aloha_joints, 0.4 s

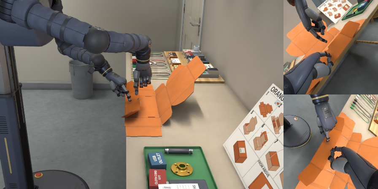R joints 73 18 -93 76 78 -74 -27, 524 -73 952, -3 -54 -84, 6 84 -54, 0, tips 33 79 94, 29 110 121, 5 40 64, -10 38 59, -22 38 54. L joints 5 26 -46 109 -2 -53 35, 430 56 857, 13 -8 -99, -92 37 -15, 0, tips 32 -78 95, 31 -110 121, 6 -40 64, -10 -37 59, -22 -37 55. Torso joints 835. Base. Camera 525 -1392 1505, 1 92 -40, 100 0 3
[0.084, 0.450, -0.810, 1.906, -0.036, -0.922, 0.613, 0.00, 0.032, -0.078, 0.095, 0.031, -0.110, 0.121, 0.006, -0.040, 0.064, -0.010, -0.037, 0.059, -0.022, -0.037, 0.055, 1.269, 0.318, -1.622, 1.333, 1.354, -1.297, -0.466, 0.00, 0.033, 0.079, 0.094, 0.029, 0.110, 0.121, 0.005, 0.040, 0.064, -0.010, 0.038, 0.059, -0.022, 0.038, 0.054, 0.835, 0.000, 0.000, 0.000]

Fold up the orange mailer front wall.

[0.112, 0.435, -0.821, 1.856, 0.006, -0.983, 0.594, 0.00, 0.032, -0.078, 0.095, 0.024, -0.078, 0.126, 0.006, -0.040, 0.064, -0.010, -0.038, 0.059, -0.022, -0.037, 0.055, 1.266, 0.317, -1.621, 1.331, 1.358, -1.301, -0.468, 0.00, 0.032, 0.079, 0.094, 0.029, 0.110, 0.121, 0.005, 0.040, 0.063, -0.010, 0.038, 0.058, -0.022, 0.038, 0.054, 0.834, 0.000, 0.000, 0.000]
